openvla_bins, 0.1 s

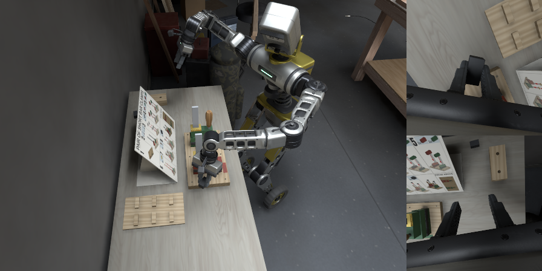R -131 -370 1392, -40 69 60, -25 -71 66, 49. L 2 190 1117, -13 82 56, -84 -39 37, 23. Base. Camera 1102, -1 -68 -74

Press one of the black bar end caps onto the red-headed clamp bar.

128 128 128 128 128 128 113 128 111 122 128 145 147 0 128 128 128
